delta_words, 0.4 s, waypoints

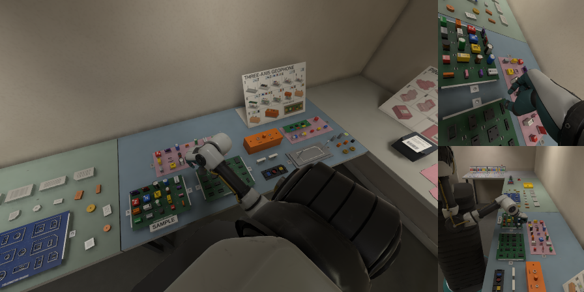R -103 652 396, -1 100 2, -93 -1 38, 6, tips 15 31 124, 16 62 125, 6 44 75, -10 40 66, -22 39 59. Base. Head -41 52. Camera 737, 0 78 62, 100 0 0

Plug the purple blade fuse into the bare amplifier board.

R left 34 down 21 away 86 tipaway 6 ccw 28 tipleft 1 open 1t500500500i499501500m500500500r500500501l500500500 B500500500
